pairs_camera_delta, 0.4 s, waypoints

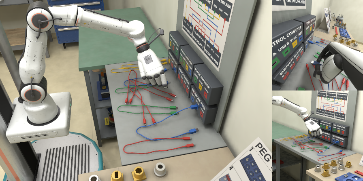R 139 -32 1149, 39 66 64, 16 64 -75, 0, tips 23 52 154, 25 82 158, 9 64 89, -15 61 79, -32 59 72. Base. Camera 775, -3 -78 -62

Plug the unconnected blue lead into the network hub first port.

position x=+15 y=+59 z=-71 rotation rx=-0.5 ry=+0.3 rz=+0.0 thumb thumb_x=+5 thumb_y=+24 thumb_z=-13 index index_x=+5 index_y=-23 index_z=-15 middle middle_x=+0 middle_y=+0 middle_z=+0 ring ring_x=+0 ring_y=+1 ring_z=+0 little little_x=+1 little_y=+0 little_z=+0 | base forward=+0 left=+0 turn_left=+0.0
